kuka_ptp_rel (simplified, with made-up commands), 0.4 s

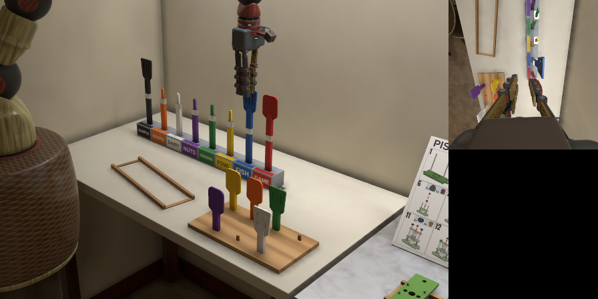R joints 31 28 17 71 0 65 -121, 618 -356 319, -1 1 -100, 100 0 -1, 26. Torso joints 281. Base. Camera -670 -1440 889, 67 61 -42, 67 -74 0

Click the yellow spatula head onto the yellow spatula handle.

PTP_REL {A1 7.18, A2 -3.12, A3 5.53, A4 7.84, A5 0.28, A6 -10.22, A7 -6.86}
